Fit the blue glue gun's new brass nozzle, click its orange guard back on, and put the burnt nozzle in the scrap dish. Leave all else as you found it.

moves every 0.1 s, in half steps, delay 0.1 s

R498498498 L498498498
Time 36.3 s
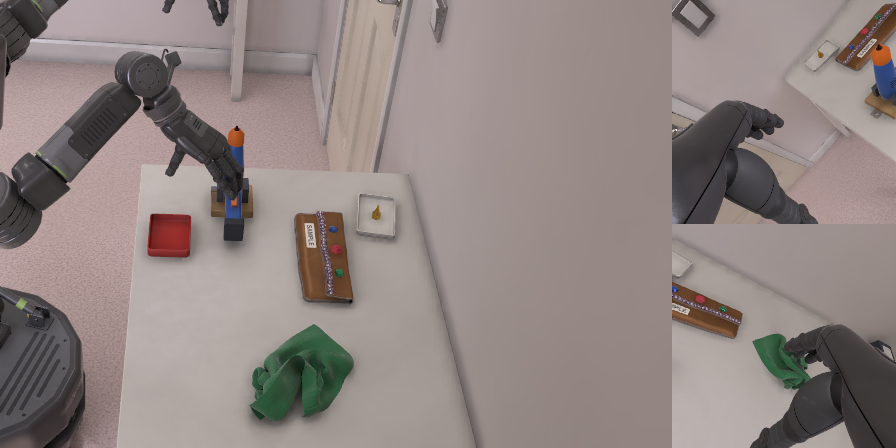C542 R473754556500600500598500480096t515488623i521606624m504606625r487607622l472604602e398745513 L454749685500600500402500520096t515512623i521394624m504394625r487393622l472396602e392747739

R498500498
Re498498500 L498500498e496496502
Re494492498 Le490490504
R496498498e492486498 Le486482506
R496502498e490486498 Le482478508
Re488482498 Le480472510
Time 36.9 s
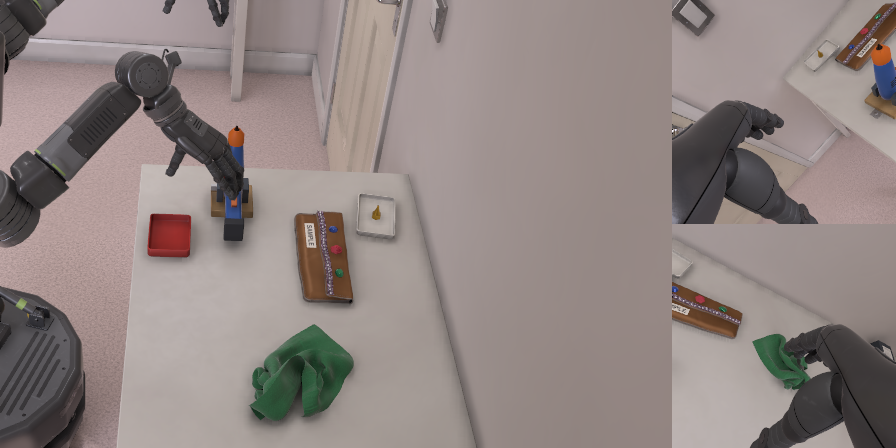C542 R473754556500600500598500480096t515488623i521606624m504606625r487607622l472604602e398743513 L454749685500600500402500520096t515512623i521394624m504394625r487393622l472396602e390746740

Re486478498 Le478470510
Re486476498 Le478468508
Re488476498 Le478466508
Re488478498 Le478466508
R498498500e488476498 L498496498e480466508
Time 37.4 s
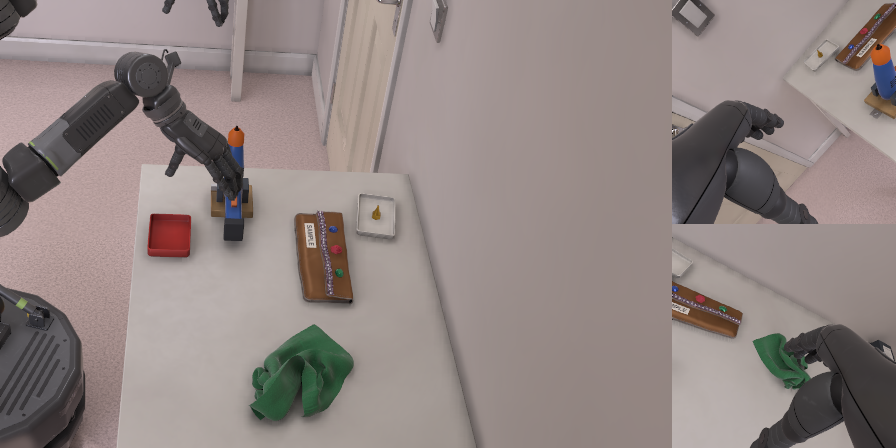C542 R473754556500600500598500480096t515488623i521606624m504606625r487607622l472604602e394738512 L454749685499600500402499520096t515512623i521394624m504394625r487393622l472396602e385738742

R496496500e490478498 Le484470506
Re492482498 Le486476506
R498498498e494486500 Le490482504
R498494498e494488500 L498494498
hold
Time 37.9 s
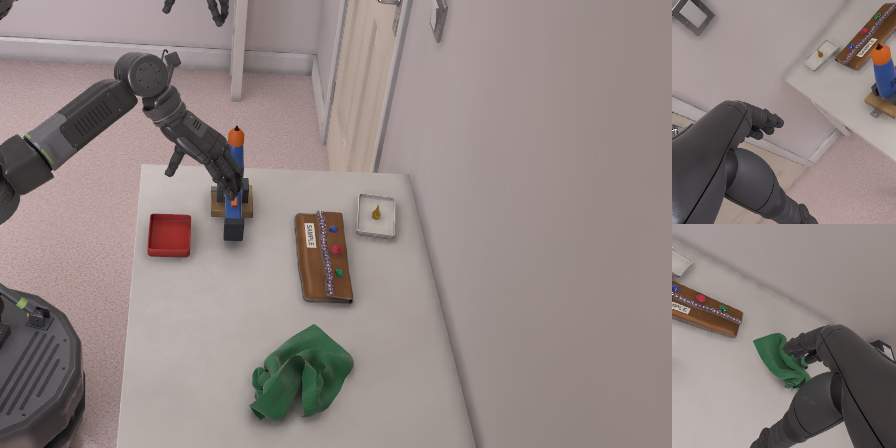C542 R473754556500600500598500480096t515488623i521606624m504606625r487607622l472604602e392732512 L454749685500600500402500520096t515512623i521394624m504394625r487393622l472396602e381731743

hold
hold
hold
R498496498
hold
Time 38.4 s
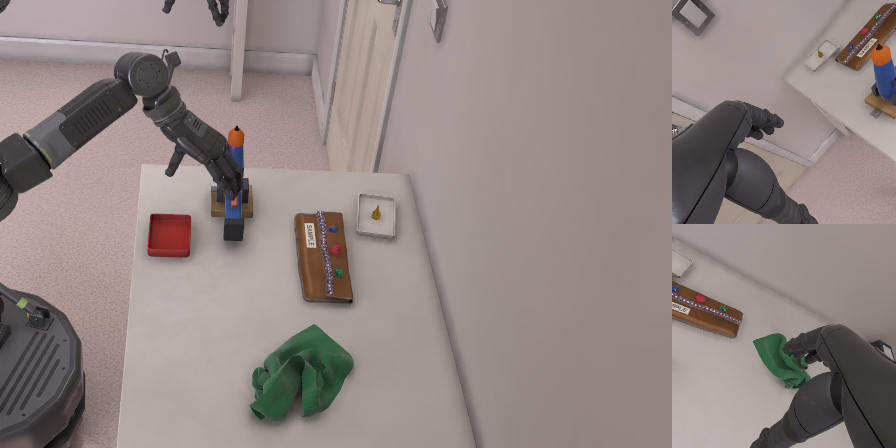C542 R473754556500600500598500480096t515488623i521606624m504606625r487607622l472604602e392732512 L454749685500600500402500520096t515512623i521394624m504394625r487393622l472396602e381730744

B501500498
B503499490
B508497476
B514494460
B519492446
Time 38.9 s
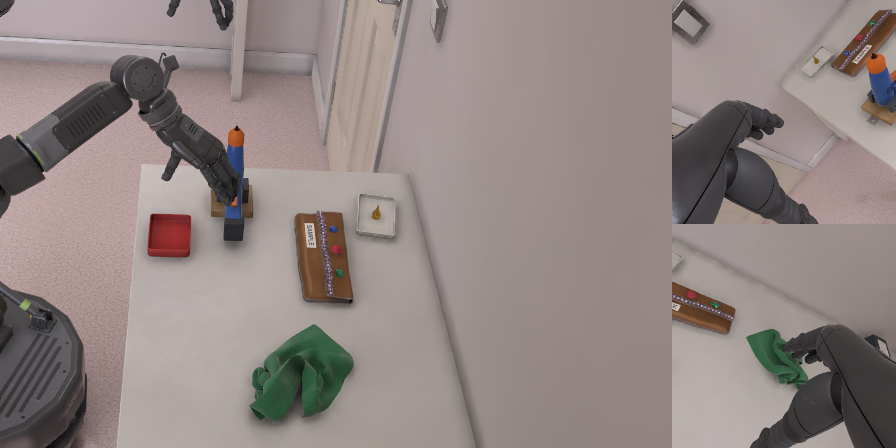C542 R471753549500600500597500476096t515488623i521606624m504606625r487607622l472604602e390732509 L458748679500600499403500524096t515512623i521394624m504394625r487393622l472396602e386730741

B522491435
B524490428
B525489424
B526489423
B524490429
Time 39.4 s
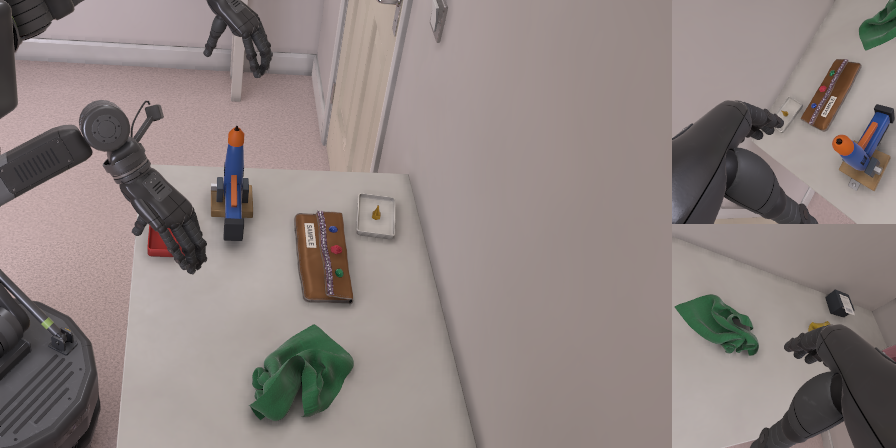C542 R462754509500600500588500453096t515488623i521606624m504606625r487607622l472604602e374732491 L480749638500600500412500547096t515512623i521394624m504394625r487393622l472396602e423730718

B522491436
B518492447
B513494460
B508497475
hold
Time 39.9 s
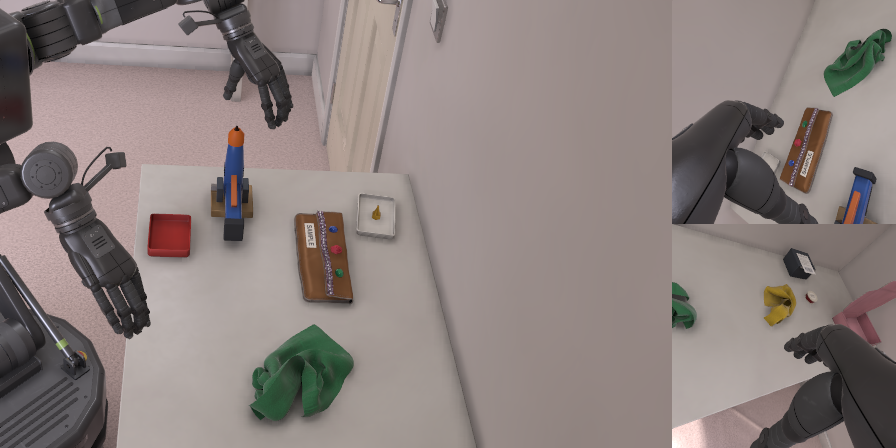C542 R447754479500600500577501437096t515488623i521606624m504606625r487607622l472604602e355732478 L490749602499600500422499563096t515512623i521394624m504394625r487393622l472396602e451730690

hold
hold
hold
hold
hold
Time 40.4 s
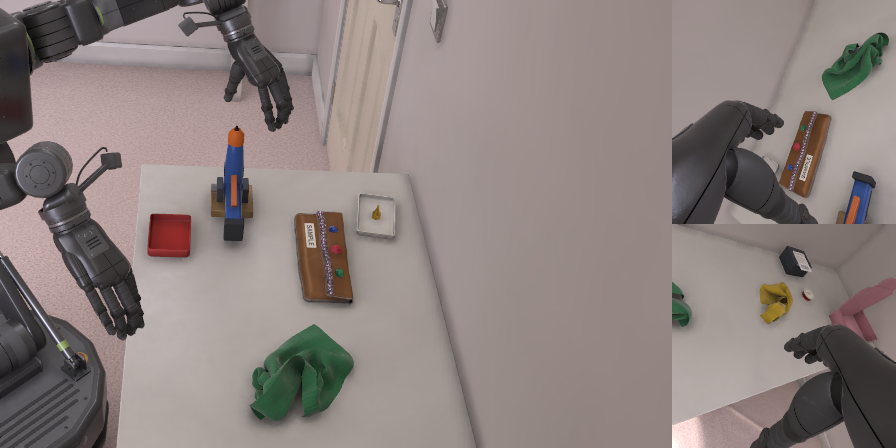C542 R446754479500600500577500436096t515488623i521606624m504606625r487607622l472604602e354732478 L490748601500600500423500564096t515512623i521394624m504394625r487393622l472396602e453730687

hold
hold
hold
hold
Li499500500m500510500r500504501
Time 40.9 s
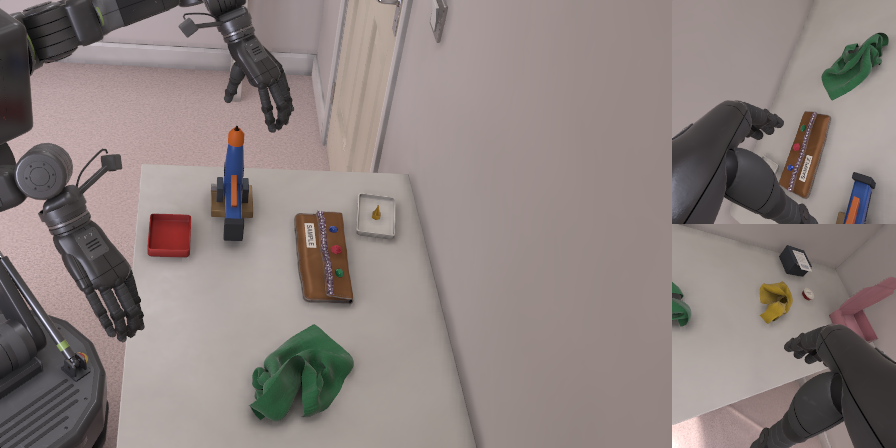C542 R446754479500600500577500436096t515488623i521606624m504606625r487607622l472604602e354732478 L490748601500600500423500564096t515512623i521394624m504394625r487393622l472396602e453730687

Li497500500m500534493r500524499l501512505
Li495500500m501554471r501557481l504543504
Li495500500m502547457r502558455l507562480
Lm502525463r503535451l505548455
Lm501507481r501510469l502520458
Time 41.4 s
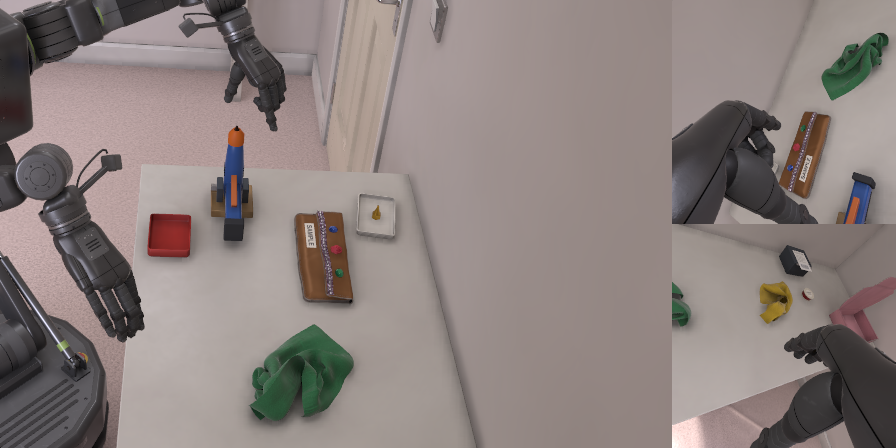C542 R446754478500600500577500436096t515488623i521606624m504606625r487607622l472604602e354732478 L490748601500600500423500564072t515512623i515395624m506455584r490459580l478460583e453730687

Lm500502493l500501480
Lm500500495l501499495
Lr500500498l501500498
Lr501500498l501500498
hold
Lr500500498l500500499
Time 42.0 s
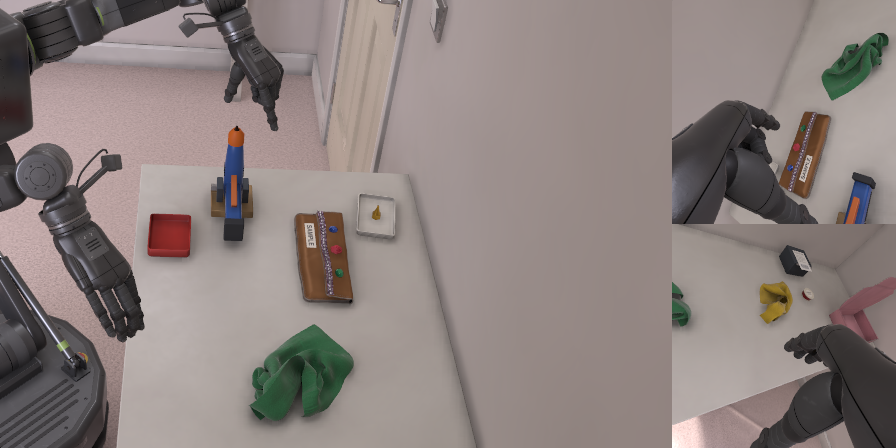C542 R446754478500600500577500436096t515488623i521606624m504606625r487607622l472604602e354732478 L490748601500600500423500564072t515512623i515395624m506456574r490461567l479462561e453730687

hold
Lr500499499l500499499
Lt500499500i500504501r500499499
L494504512500504500500t500494502i500512502
L488514532500512500500t500489501i500517501
L484522550500530500500t500485501i500514501
L480526560500550500500i500510500
L482528558500566500500t500490500i500505500
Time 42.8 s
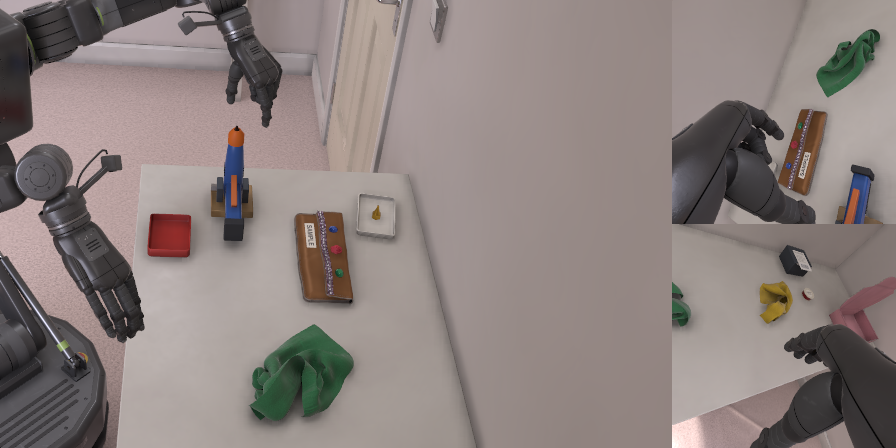C542 R446754478500600500577500436096t515488623i521606624m504606625r487607622l472604602e354732478 L489751606499600500428499570052t515501625i515412625m506456574r490460566l479461560e450733692

L482528552500572500500t500498500i500502500
L486528546500574500500t501480499i502519498m500500498r500500498l500500498
L486528544500574498500t500499500i500501500m500501500r499500500l500501500
L486534546500574500500t499500500m500500501r500500501l500500501
L484540546500572500500m500500501r500500501l500500501
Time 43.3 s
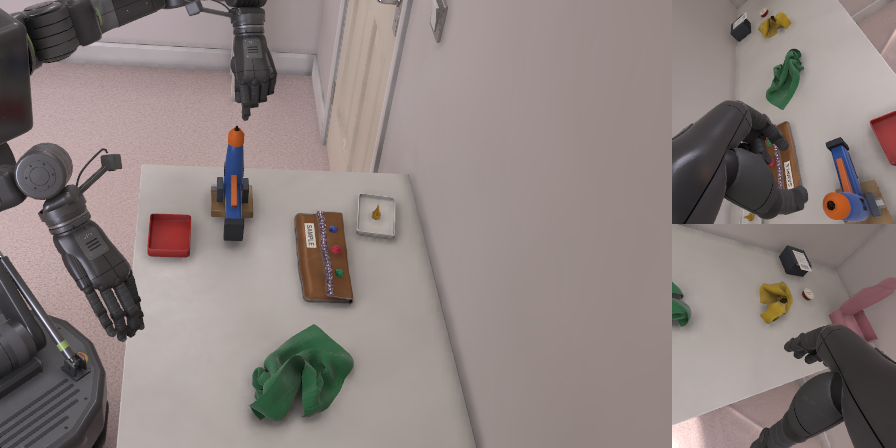C542 R446754478500600500577500436096t515488623i521606624m504606625r487607622l472604602e354732478 L485758618500600500478500597028t516484625i516426625m506456573r490460565l479461559e441740700

L486546540500560500500
L490546528500540498500
L492534516500522500500
hold
hold
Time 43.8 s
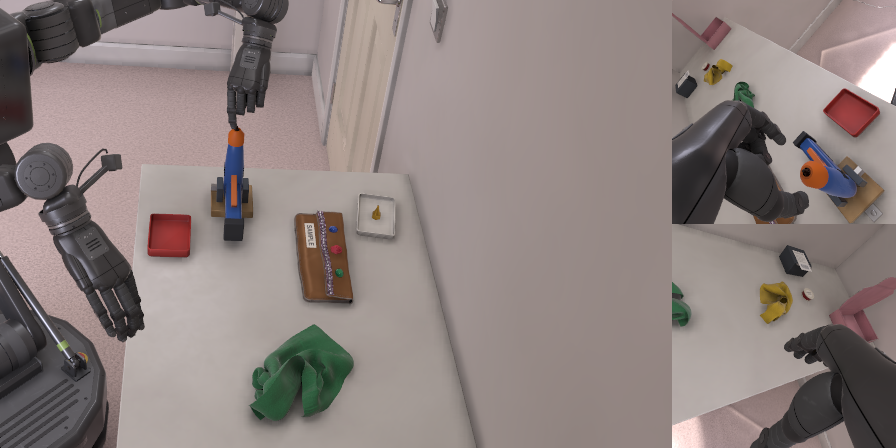C542 R446754479500600500577500436096t515488623i521606624m504606625r487607622l472604602e354732478 L483769627500600500520500598037t514489625i515418626m506456575r490460566l478461560e439741702

L498498498
hold
L498502498t501496500i500504500
L498516500t501495500i500505500
L498532500i500505500
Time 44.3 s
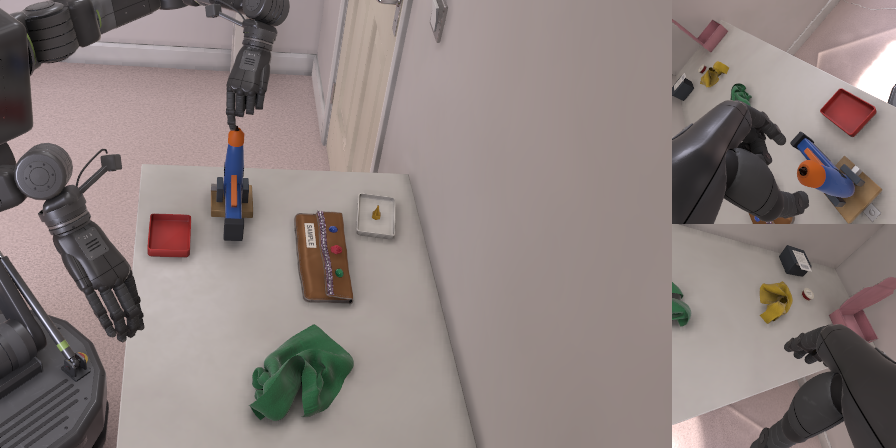C542 R446754478500600500577500436096t515488623i521606624m504606625r487607622l472604602e354732478 L483769627499600500520500598036t515489625i515418626m506456575r490460566l478461560e439741702

L498542500t500496500i500505500
L498544500t500496500i500505500
L498540500t500496500i500506500e492508504
L498532500t500495500i500506500e492508504
L498524498t500495500i500506500e494506502
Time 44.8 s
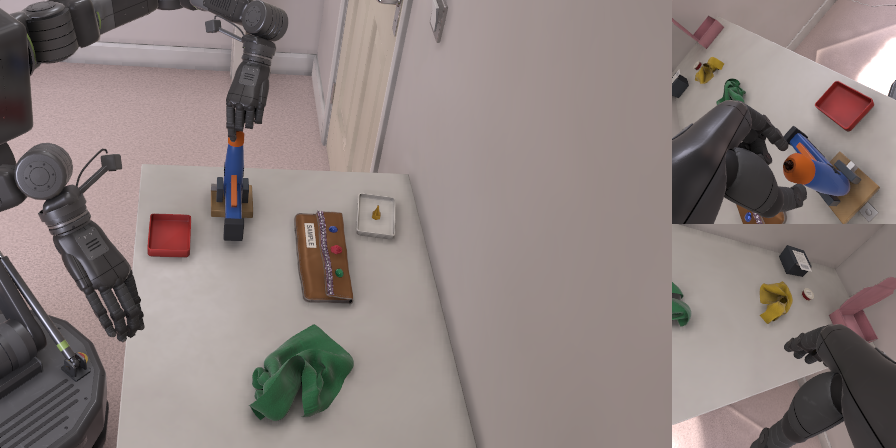C542 R446754478500600500577500436096t515488623i521606624m504606625r487607622l472604602e354732478 L483779627499600500520500598025t515482625i515427626m506457574r490460566l478461560e438742703

L498514498t500495500i500506500e496502502
Lt500494500i500506500e498502500
Lt500494500i500501500
Lt500488497i501513496m500500499r500500499l501500499
Lt502471490i504529489m500500497r500500497l501500497
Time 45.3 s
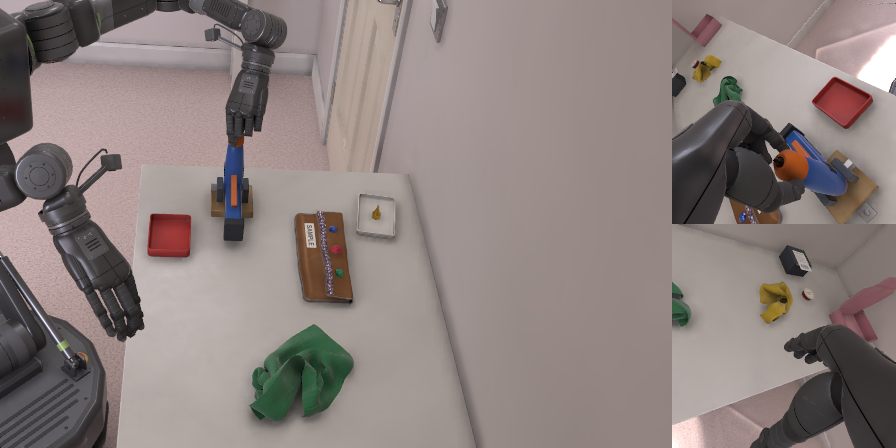C542 R446754478500600500577500436096t515488623i521606624m504606625r487607622l472604602e354732478 L483783627500600500520500598017t515476625i515432626m506457574r490460566l478461560e437743703

Lt505458480i508542478
Lt505457478i509543476m500500497r500500497l501500497
Lt505456478i509544475m500500497r500500497
Lt505457479m500500497r500500497l501500498
L496496498m500500497r500500497l500500498
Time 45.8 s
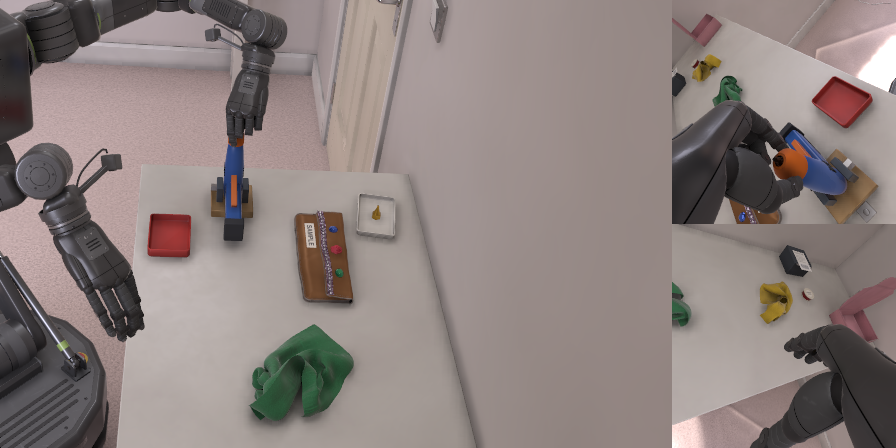C542 R446754479500600500577500436096t515488623i521606624m504606625r487607622l472604602e354732478 L483783627499600500520500598013t515473624i515433625m506456570r490460562l479461556e437743703

L494494496m500500497r500500497l500500498
hold
Lm500500497r500499498l500499498
hold
hold
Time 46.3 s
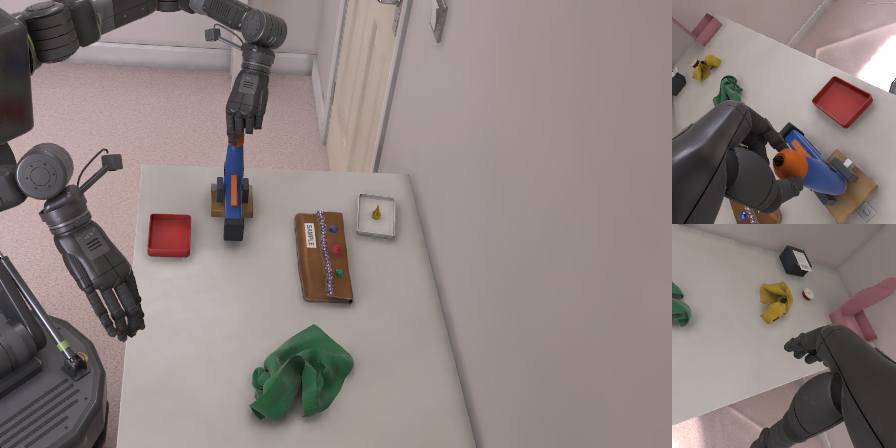C542 R446754479500600500577500436096t515488623i521606624m504606625r487607622l472604602e354732477 L483783627499600500520500598013t515473624i515433625m506456566r490460558l479461553e437743703

L494490498m500499498r499499499l500499499
L494486498
L496480496
L496476498r500498499l500499499
L498476500
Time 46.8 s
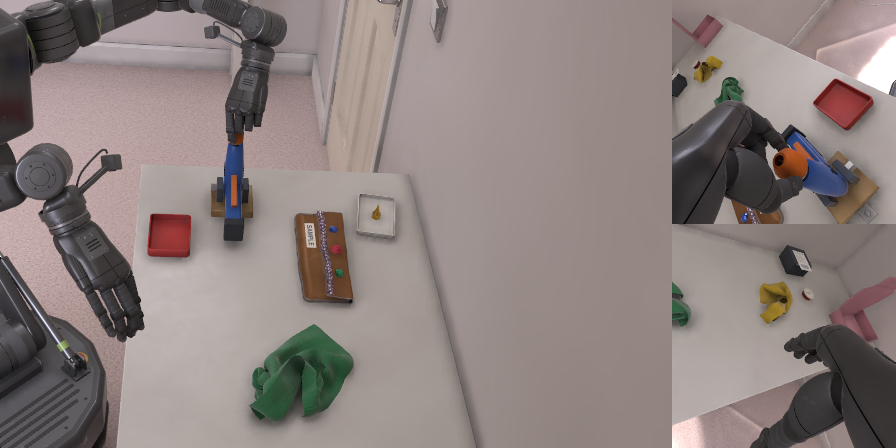C542 R446754478500600500577500436096t515488623i521606624m504606625r487607622l472604602e354732477 L483780626500600500520500598014t515473624i515433625m506455563r490459557l478459551e437743703

L498472500
L498466500
L500460500
L510450504
L524446512
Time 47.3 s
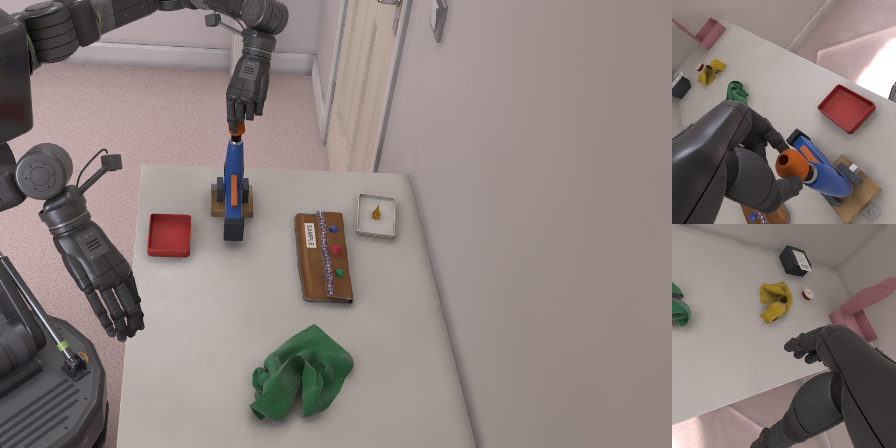C542 R446754478500600500577500436096t515488623i521606624m504606625r487607622l472604602e354732478 L484772627500600500520500598014t515473624i515433625m506455563r490457556l478458551e439742702

L554460526
L580488536
L592522542
L590550540
L572578534
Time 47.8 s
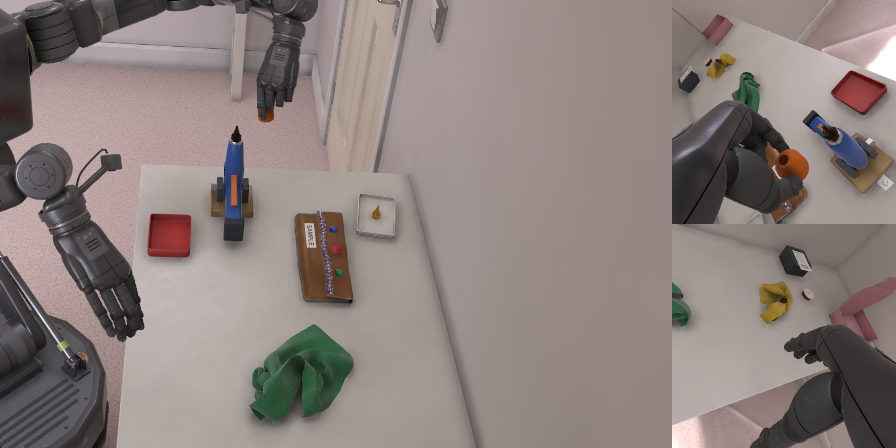C542 R446754478500600500577500436096t515488623i521606624m504606625r487607622l472604602e354732478 L502772635499600500520501598014t515473624i515433625m506455563r490457556l478458551e446738696

L554596526
L536608518
L526614514
L516616508
L510618506e518508482
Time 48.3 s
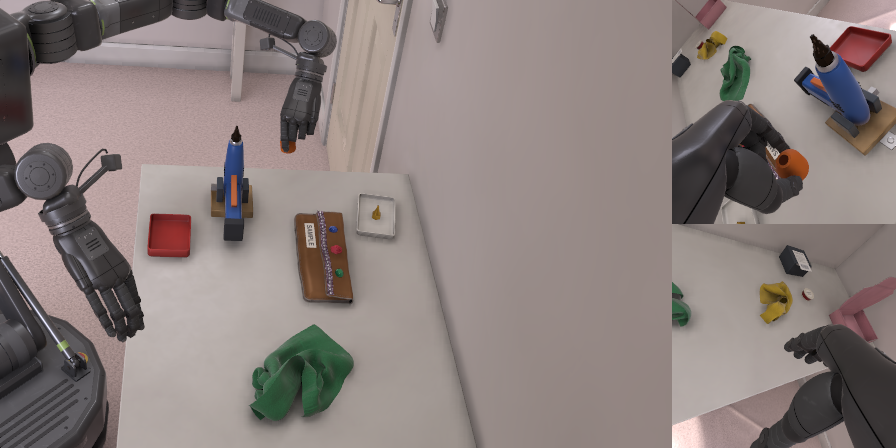C542 R446754478500600500577500436096t515488623i521606624m504606625r487607622l472604602e354732477 L511795639499600500521500598014t515473624i515433625m506455563r490457556l478458551e450739692

L506616504e520508476
L504608502e520512472
L500590502e520516474
L498570500
L498540500
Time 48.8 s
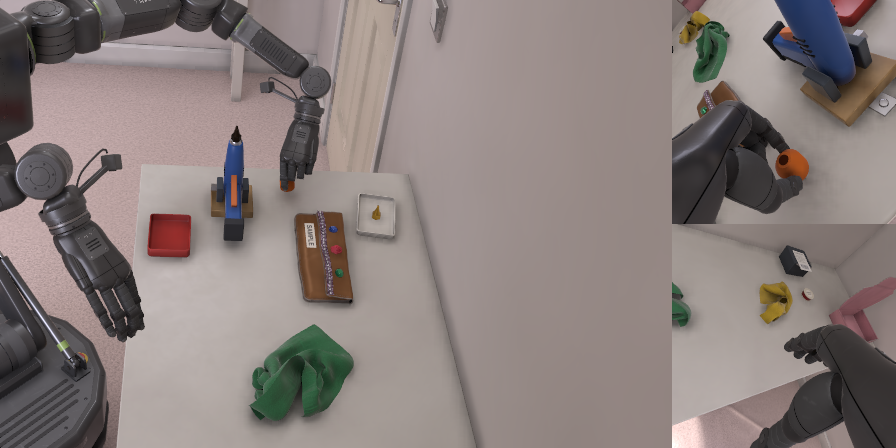C542 R446754478500600500577500436096t515488623i521606624m504606625r487607622l472604602e354732477 L513821640499600500520500598014t515473624i515433625m506455563r490457556l478458551e455742686

L498520498
hold
hold
hold
L496502500
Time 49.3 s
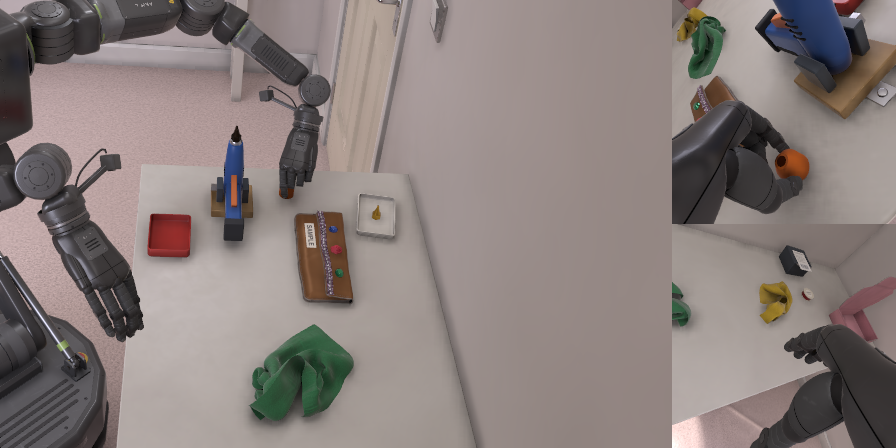C542 R446754478500600500577500436096t515488623i521606624m504606625r487607622l472604602e354732477 L513824640500600500520501598014t515473624i515433625m506455563r490457556l478458551e456744684

hold
Lt503477492i504525491
L496500500t500499500i500500501
Lt500501500i500499500
L496498502t500501500i499498500
L496496502t500501499i500498499
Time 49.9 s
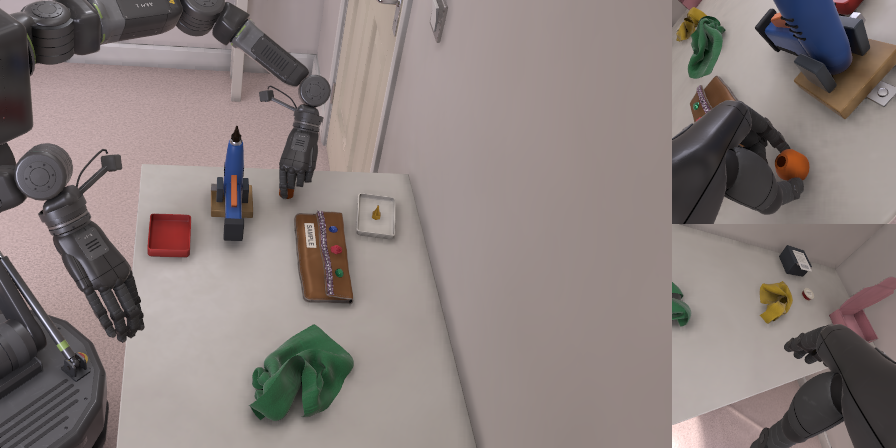C542 R446754478500600500577500436096t515488623i521606624m504606625r487607622l472604602e354732478 L513825640500600500520500598017t515475624i516431626m506455563r490457556l478458551e456744684

L496492500t500502500i500498500
L496480500t500509500i500492500m500501504r500500503l500501503
L496460500t500507500m500502507r500501504
L490432502500512498500t500504500i499497500m500502507r500503505l501502506
L482406504500532500500m500500506r500502505l500501503
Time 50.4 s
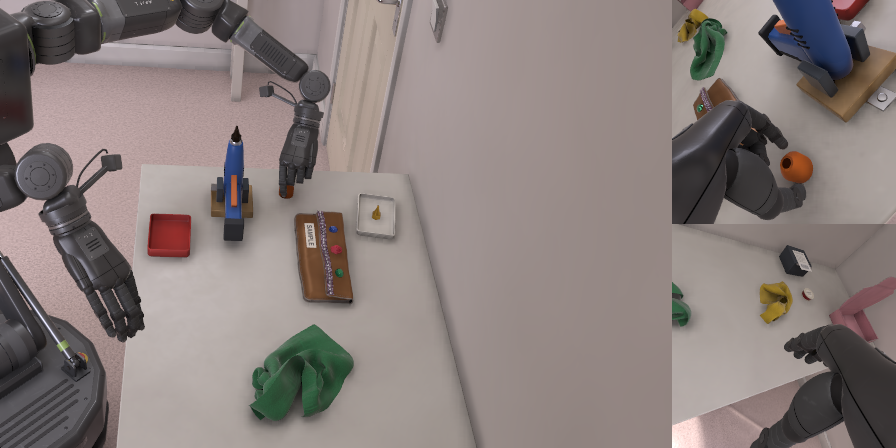C542 R446754478500600500577500436096t515488623i521606624m504606625r487607622l472604602e354732477 L512818640500600500522500597028t515483624i515423626m506457569r490459560l478460554e454742687

L470396510500554500500t500499500m500499504r500501505l500500503
L460396516500572500500m500499503r500499503l500500502
L450412520500580500500r500500502
L444424520500584502500l501500501
L440432518502586502500r500500501l501500501e506482496
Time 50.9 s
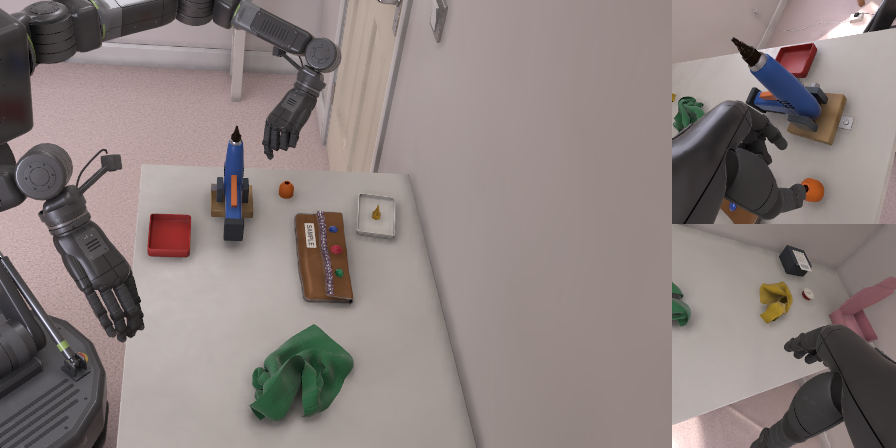C542 R446754478500600500577500436096t515488623i521606624m504606625r487607622l472604602e354732477 L505798643501600499565500576027t515482624i515424626m506457574r490460565l478460558e453739688

L440436512502586502500
L448442504502574500500l500501501
L460454496500560502500
L470464490500546502500
Re502502500 L476468486500540502500e508476488
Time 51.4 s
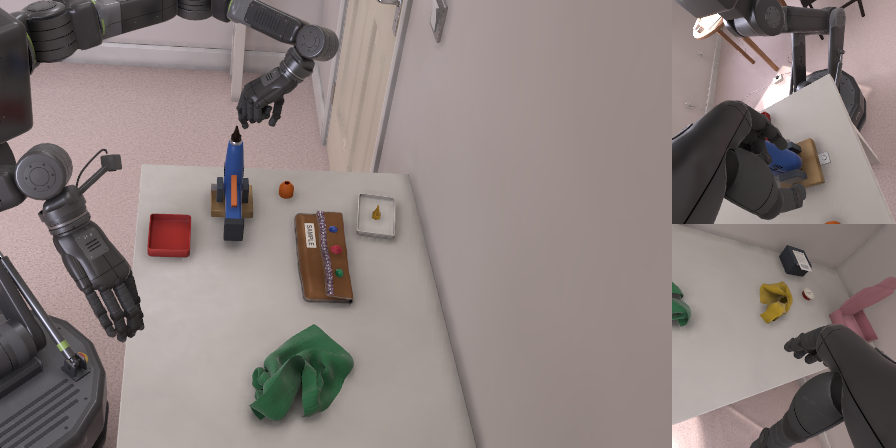C542 R446754478500600500577500436096t515488623i521606624m504606625r487607622l472604602e354732477 L493785645500600500597500526027t515482624i515424626m506456574r490460566l478461559e454736687

R498498500e500502500 L474466482500542500500e506454484
L474454472500550500500e508428474
L470446460500558500500e510414462
L470440446502562500500e512412450
L468442434502560500500e514420440
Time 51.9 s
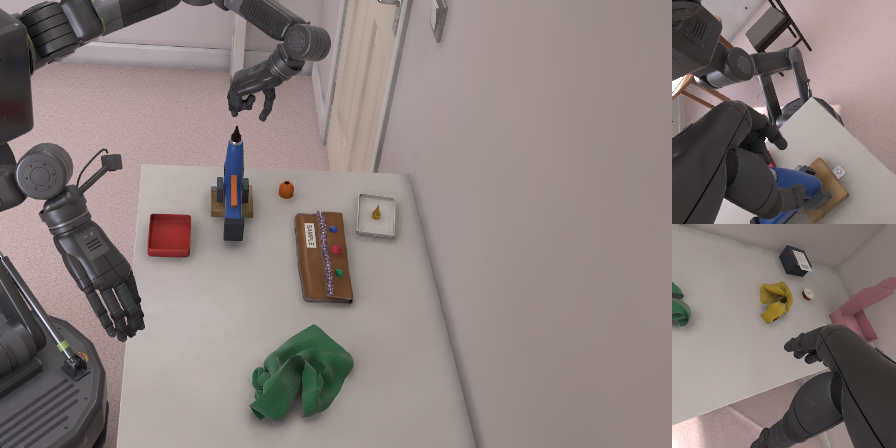C542 R446754478500600500577500436096t515488623i521606624m504606625r487607622l472604602e354732477 L488776639500600500599500485027t515482624i515424626m506456574r490460566l478461559e455725682

L472462434500548500500
L480492448500528502500
L488514470e512506480
L494510488500502500500
L496502498
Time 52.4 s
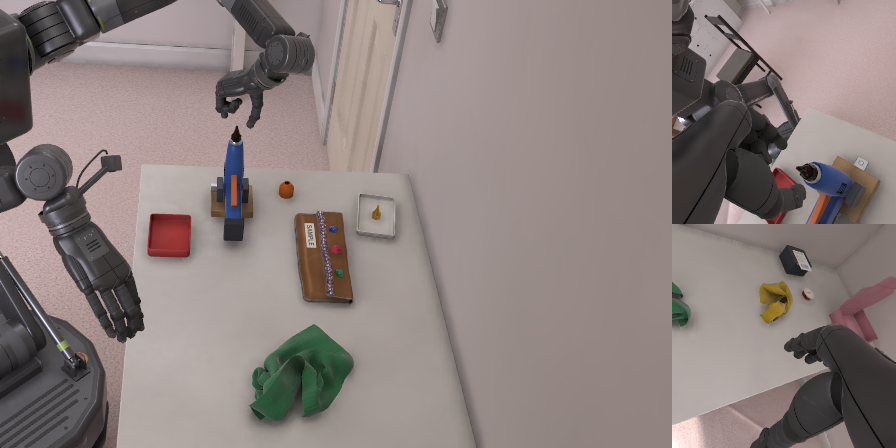C542 R446754478500600500577500436096t515488623i521606624m504606625r487607622l472604602e354732478 L483772627500600501591501458027t515482624i515424626m506456574r490460566l478461559e459715672

hold
hold
L496508498t500497500i500504500
L498520500t500495500i500506500
L498532500i500506500e508528504
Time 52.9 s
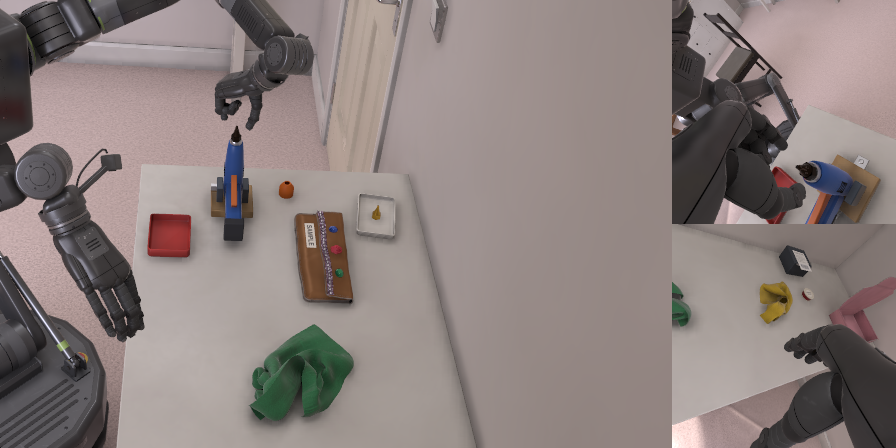C542 R446754478500600500577500436096t515488623i521606624m504606625r487607622l472604602e354732478 L483774627500600500591500458023t515480624i515427626m506456574r490460566l478461559e459715672

L498532502t500496500i500506500e508534506
L498530502t500497500i500506500e506530506
L498526500t500496500i500506500e504520502
L496516498t500496500i501506500
L496512500t500496500i501506500
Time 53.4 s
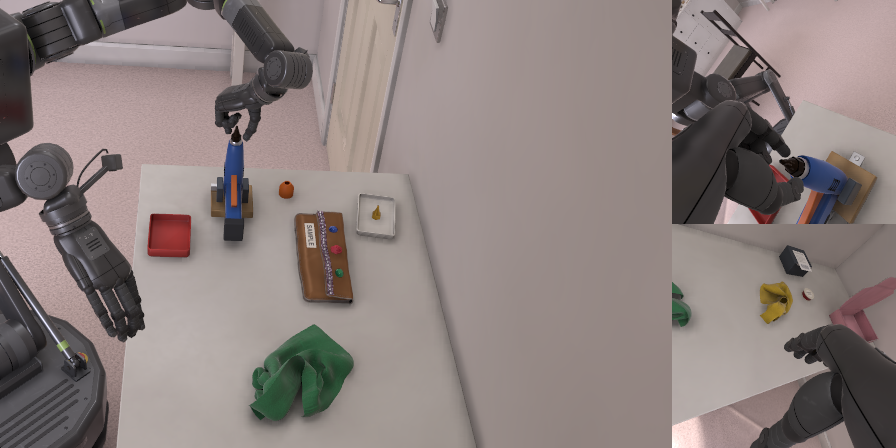C542 R446754479500600500577500436096t515488623i521606624m504606625r487607622l472604602e354732478 L483781627500600500591500458014t515475624i515435626m506456574r490460566l478461559e460721673

Lt500496500i501506500
Lt500496500i500501499
Lt500496500
Lt500496500
Lt500499500i500501500
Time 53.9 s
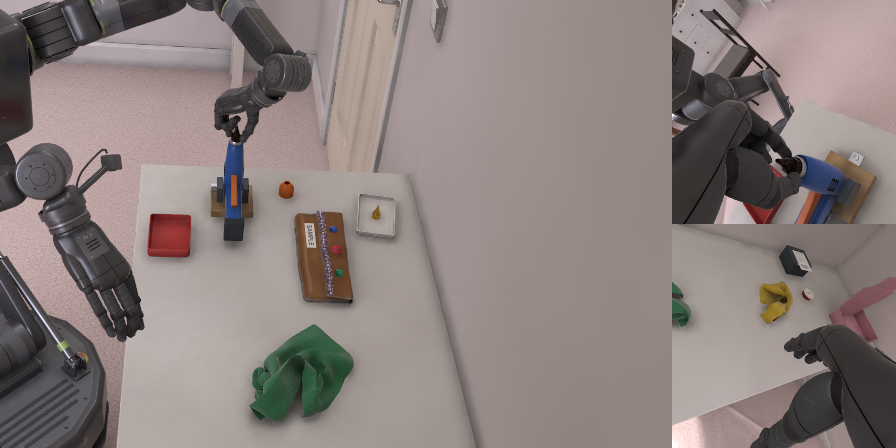C542 R446754478500600500577500436096t515488623i521606624m504606625r487607622l472604602e354732478 L483782627500600500591500458007t515469624i516438625m506456574r490460566l478461559e460722673

Lt500493498i501510498m500500499r500500499l501500499
Lt502485495i503518494m500500497r500500497l501500497
Lt502479492i504523490
L498496498500498500500i504522491m500500497r500500497l501500497
L498496498500484500500t502479492i504522491m500500497r500500497
L498496498500468500500m500500497l500499498
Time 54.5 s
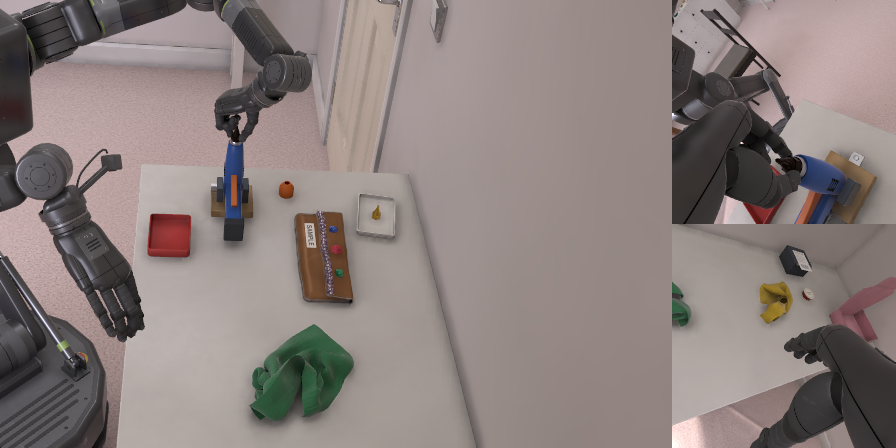C542 R446754478500600500577500436096t515488623i521606624m504606625r487607622l472604602e354732478 L483782627500600500591500459004t515467624i517440625m507456570r490460562l479461556e460722673

L498496500500452500500m500500497r500500497l500500498
L498496500500442500500
L498496498500430498500t505479492m500500497r500499497l500499498
L496496498500420498500e478536548
L496496496498410498500t509479493m500500497r500499498l500499498
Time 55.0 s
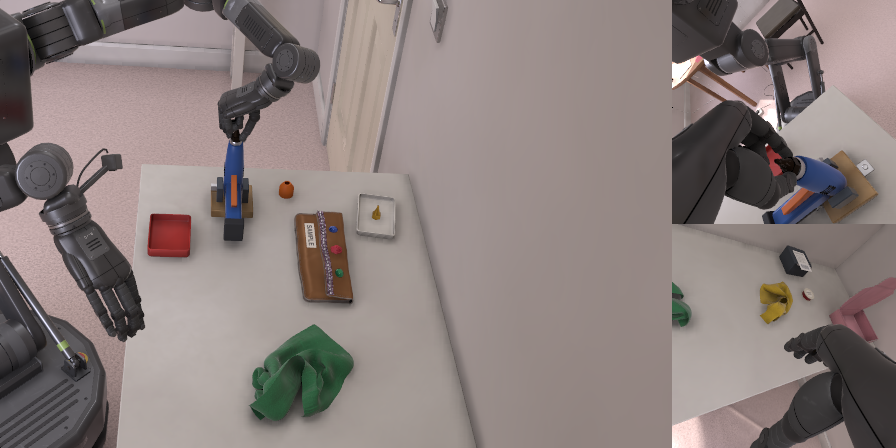C542 R446754479500600500577500436096t515488623i521606624m504606625r487607622l472604602e354732478 L483782627500600501600500503004t510467623i517440625m507456566r490459558l479460553e458725678

L498496498498404500500
L500496496498400500500t513478492m500499498r499499499l500499499
L500496498500398500500
L498496500500404498500
L496496502500416498500t504477492i503520492r500499499
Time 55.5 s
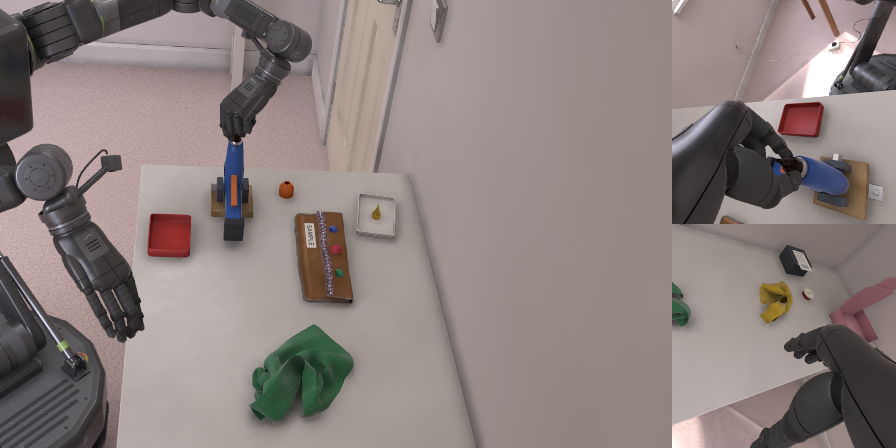C542 R446754478500600500577500436096t515488623i521606624m504606625r487607622l472604602e354732477 L483782627499600501568500574005t517468624i516441625m507455563r490458557l478459551e449736693

L494496500498446500500
hold
L494496500500496500500
hold
hold
